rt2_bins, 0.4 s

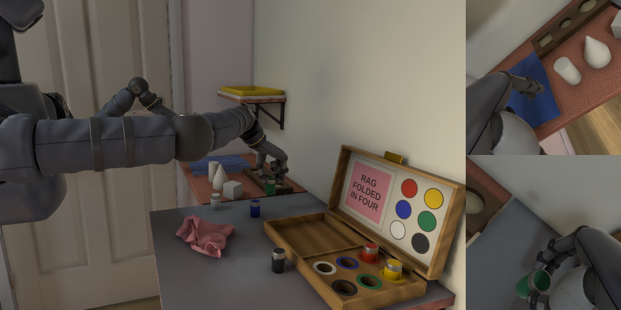R 688 72 883, 0 0 -100, 100 7 0, 22, tips 15 27 124, 24 64 126, 7 65 126, -10 40 59, -21 39 54. L 431 431 949, 0 0 -100, -100 0 0, 96, tips 15 12 123, 23 -106 124, 6 -106 125, -10 -40 67, -21 -39 60. Base. Camera 307 -790 1216, 28 92 -26, 96 -29 0

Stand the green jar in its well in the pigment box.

0 135 55 135 128 129 93 235 129 129 127 128 128 128 128 128 128 127 129 127 128 129 127 128 128 128 128 128 128 0 128 128 128 128 128 128 128 128 128 128 128 128 128 128 128 128 128 128
